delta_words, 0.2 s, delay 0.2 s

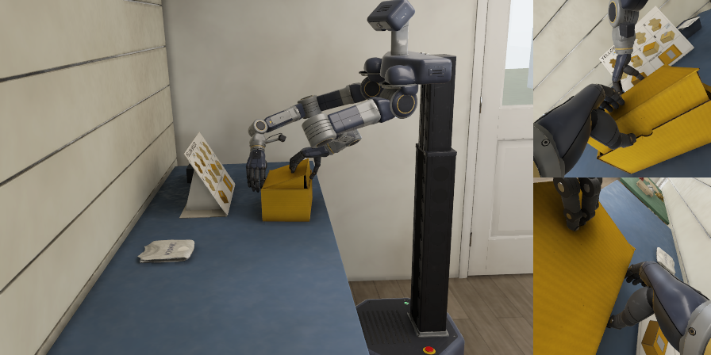R -46 620 1979, 3 100 0, -11 0 -99, 84, tips 15 -3 125, 21 96 125, 4 96 126, -13 97 121, -28 97 106. L 116 563 1936, -38 93 5, 92 38 -11, 62, tips 15 -8 125, 21 -85 125, 4 -85 125, -13 -85 122, -28 -85 109. Base. Camera 728, -1 29 96, 100 4 0

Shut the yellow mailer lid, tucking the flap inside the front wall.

R right 0 tipaway 0 open 1t500500500i501500500m500500500r500500500l500500500 L right 6 near 1 tipnear 1 tipright 4 open 12t500505500i500493500m501491501r500495500l500493499
